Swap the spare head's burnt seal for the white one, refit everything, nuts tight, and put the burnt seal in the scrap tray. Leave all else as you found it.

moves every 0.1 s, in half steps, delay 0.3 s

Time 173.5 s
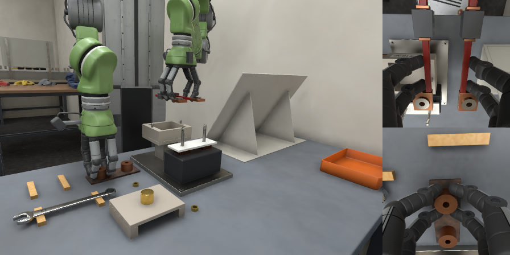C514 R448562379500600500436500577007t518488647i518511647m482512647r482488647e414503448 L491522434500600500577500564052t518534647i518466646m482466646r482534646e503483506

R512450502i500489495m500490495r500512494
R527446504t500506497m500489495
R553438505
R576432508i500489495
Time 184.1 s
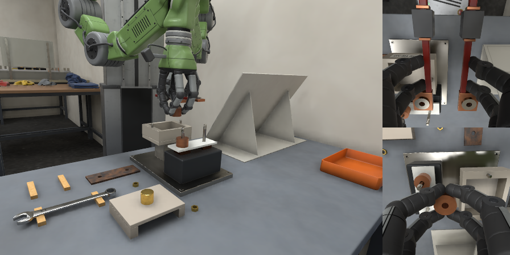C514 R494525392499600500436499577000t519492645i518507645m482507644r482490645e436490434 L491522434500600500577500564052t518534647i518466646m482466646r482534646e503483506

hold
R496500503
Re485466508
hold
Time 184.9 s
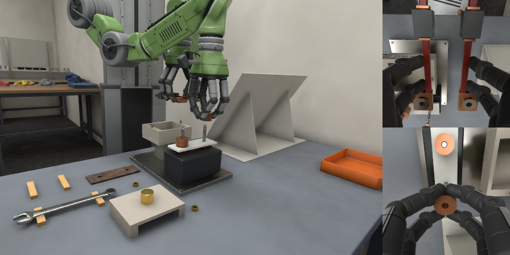C514 R510527394500600500436500577000t519492645i518507645m482507644r482490645e447490430 L491522434500600500577500564052t518534647i518466646m482466646r482534646e503483506

R496514503
hold
hold
hold
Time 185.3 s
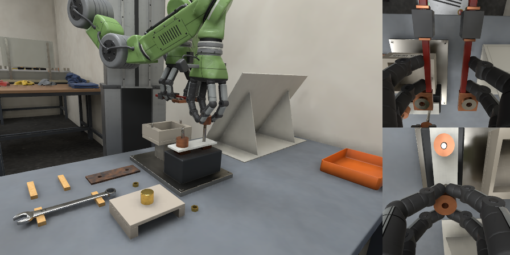C514 R510530394500600500436500577000t519492645i518507645m482507644r482490645e446491430 L491522434500600500577500564052t518534647i518466646m482466646r482534646e503483506

hold
hold
R496498501
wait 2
R496514501
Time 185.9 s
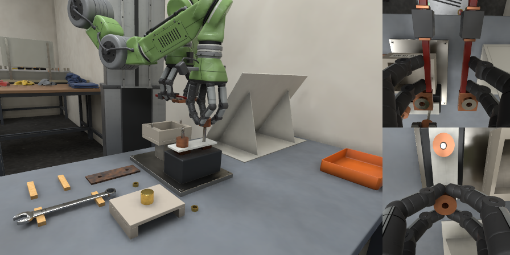C514 R510531394500600500436500577000t519492645i518507645m482507644r482490645e446492431 L491522434500600500577500564052t518534647i518466646m482466646r482534646e503483506

R496530501
R496540501
R496538501
R496530501
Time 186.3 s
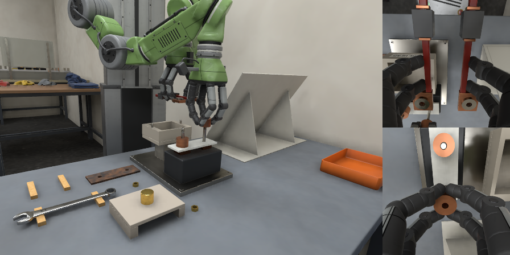C514 R509532394500600500436500577000t519492645i518507645m482507644r482490645e446492431 L491522434500600500577500564052t518534647i518466646m482466646r482534646e503483506

R496522503
R496512503
hold
hold
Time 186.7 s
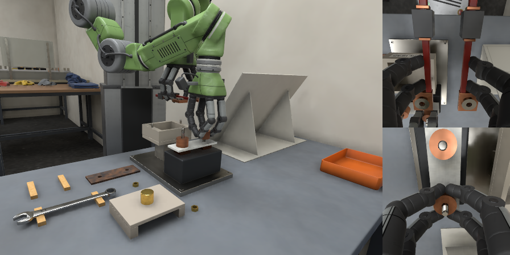C514 R509540394499600500436500577000t519492645i518507645m482507644r482490645e445495431 L491522434500600500577500564052t518534647i518466646m482466646r482534646e503483506

hold
Rt500502498i500495497m500496498r500506497
Rt500492501i500507501m500507501r500495500
Rt499486502i500515502m500515502r500488502
Rt499486502i500517502m500516502r500487502
Rt499490501m500513502r500488502
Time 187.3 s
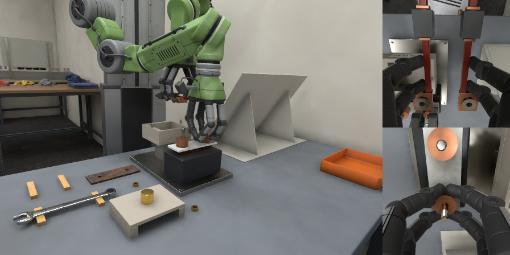C514 R509541394500600500436500577000t519492645i518507645m482507644r482490645e444495432 L491522434500600500577500564052t518534647i518466646m482466646r482534646e503483506

Rt500497500i500505500m500505500r500495500
Ri500501500m500501500r500499500
R500496500
R498476500
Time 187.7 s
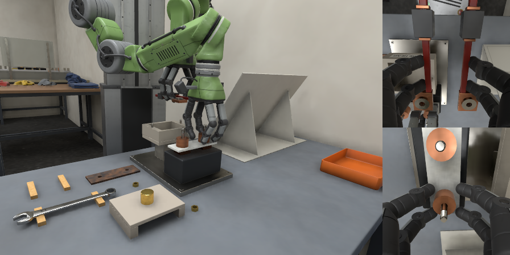C514 R509541394500600500436500577029t518477647i518522646m482522646r482478647e444495432 L491522434500600500577500564052t518534647i518466646m482466646r482534646e503483506

R498456500
R496442501
R487438496
R463444483
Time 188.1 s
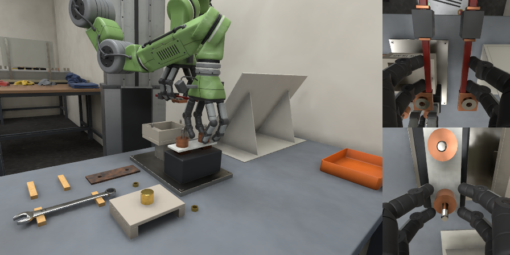C514 R509540393500600500436500577030t518477647i518523646m482523646r482477647e445495431 L491522434500600500577500564052t518534647i518466646m482466646r482534646e503483506

R437456468
R415474457
R405488453 L497498496
R409514454 L500500474
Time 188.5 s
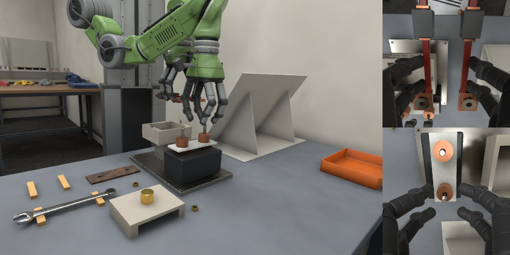C514 R506528392500600500436501577030t518477647i518523646m482523646r482477647e444491430 L491522434500600500577500564052t518534647i518466646m482466646r482534646e503483506

R420538459 L504504445
R439570468e480520503 L510506414e487496421
R456590476e483512506 L514510395e489494405
R465602483e483508510 L513514387e492498396
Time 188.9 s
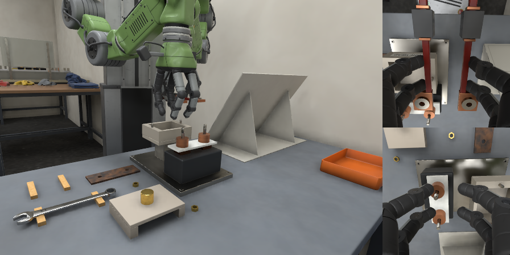C514 R489525383501600500436501577030t518477647i518523646m482523646r482477647e435490430 L491523432500600500577500564052t518534647i518466646m482466646r482534646e502483504

R468600486498500498500e472514520 L511518391
R473582492 L510518412
R479556495 L508516438
R490528499 L504508469
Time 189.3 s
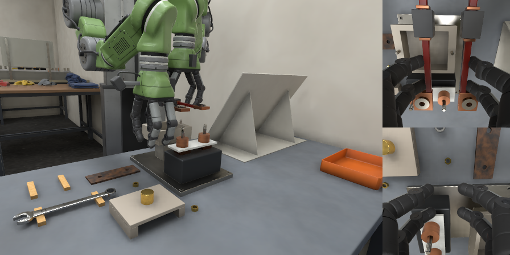C514 R479542376499600501436498577030t518477647i518523646m482523646r482477647e429494432 L494526411500600501577499564052t518534647i518466646m482466646r482534646e500483485

R496510503
hold
hold
hold
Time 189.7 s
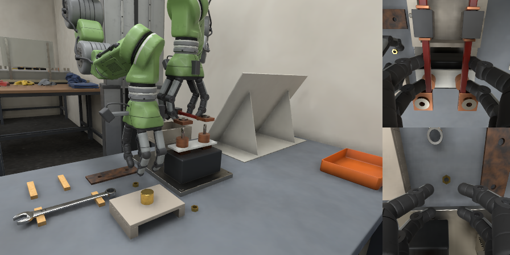C514 R474555374500600501436500577030t518477647i518523646m482523646r482477647e426497434 L496529397500600501577499564052t518534647i518466646m482466646r482534646e500483472

hold
hold
hold
R500498502
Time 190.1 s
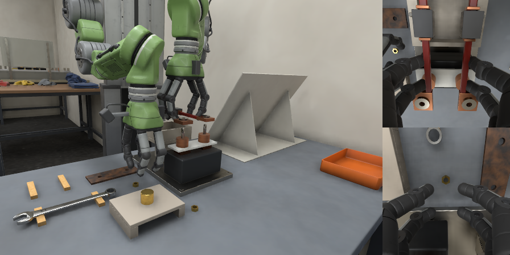C514 R474555375500600500436500577030t518477647i518523646m482523646r482477647e426497435 L496529397500600500577500564052t518534647i518466646m482466646r482534646e500484472

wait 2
Rt500498501i500502501m500503501r500498501
Rt500485504i500515504m500515504r500485504
Rt500467504i500533504m500533504r500467504
Rt500459500i500543500m500542500r500459500
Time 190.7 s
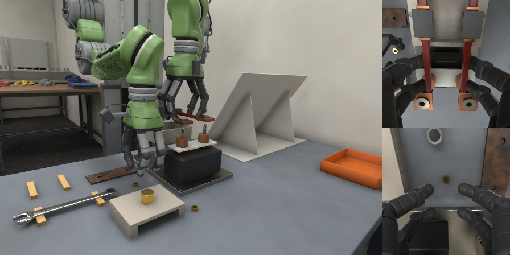C514 R474555375500600500436500577030t518477647i518523646m482523646r482477647e426497434 L496529397500600500577500564052t518534647i518466646m482466646r482534646e500484472

Rt500466497i500537496m500537496r500463496
Rt500480496
Rt500489497i500510497
hold
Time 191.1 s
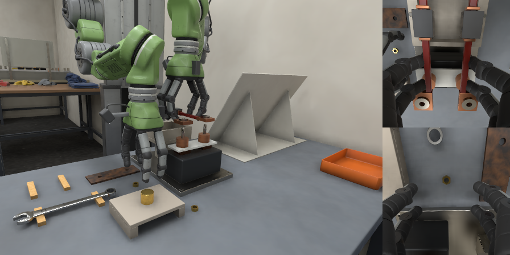C514 R474555375500600500436500577089t518447651i518552651m482551651r482449651e426497434 L496529397500600500577500564052t518534647i518466646m482466646r482534646e500484472

hold
Rt500501500
Rt500510500i500494500m500494500r500505500 L500502502
Rt500513500i500489500m500489500r500511500 L500508502
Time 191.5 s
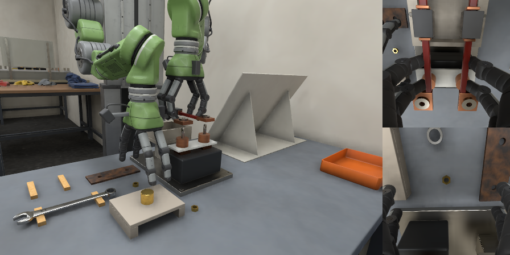C514 R474555375500600500436500577126t518425647i518573647m482573647r482427647e426497434 L496529397500600500577500564052t518534647i518466646m482466646r482534646e500484472

Rt500512500i500488500m500488500r500511500 L498514502500498500500
Rt500508500i500489500m500489500r500510500 L498514502
Rt500506500i500489500m500489500r500510500 L498510502
Rt500505500i500489500m500489500r500510500
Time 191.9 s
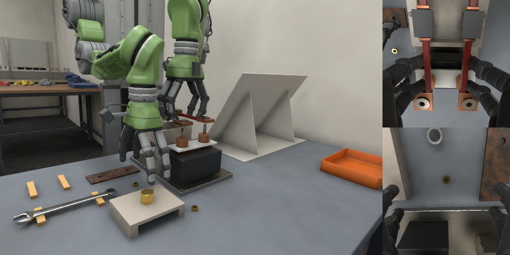C514 R474555375500600500436500577118t518434647i518568647m482568647r482432647e426497434 L496530397500600500577500564052t518534647i518466646m482466646r482534646e500484472

Rt500505500i500489500m500489500r500510500
Rt500506500i500489498m500489498r500510500
Rt500507499i500489493m500488493r500510496
Rt500508500i500488489m500488488r500511493
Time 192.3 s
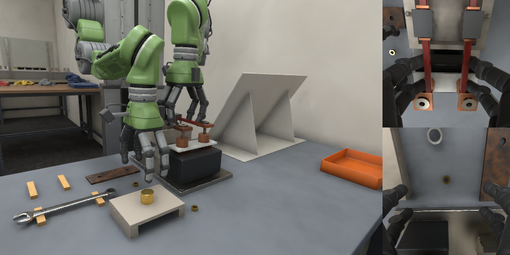C514 R474555375500600500436500577095t518443647i518554647m482554647r482445647e426497434 L496533397500600500576500565052t518534647i518466646m482466646r482534646e500486472

Rt500509498i500488486m500488486r500512487
Rt500509495i500489490m500489490r500512487 L501496504
Rt500509491i500489494m500489495r500511490
Rt500509488i500490498m500490498r500510495
